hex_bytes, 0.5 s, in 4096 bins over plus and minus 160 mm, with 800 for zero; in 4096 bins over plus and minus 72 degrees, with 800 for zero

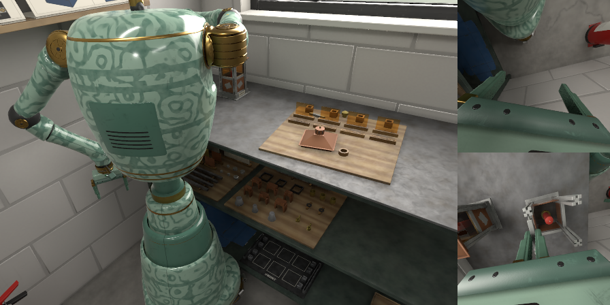R -176 437 1410, 5 100 -3, -61 0 -79, 8. L -560 851 1049, -1 100 1, -91 0 -42, 110. Base. Camera 1497, -3 54 84, 100 6 0

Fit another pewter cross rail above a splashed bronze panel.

8168038417FD7A9800FFA800800800800800800000800800800
